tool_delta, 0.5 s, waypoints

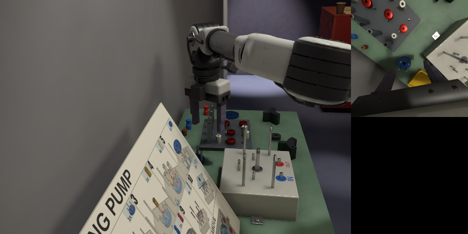R 67 384 827, 2 100 -1, 73 -2 -69, 72. Base. Camera 1348, -2 40 92, 100 5 0

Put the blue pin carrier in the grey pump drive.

R474471557501501478500 B500500500
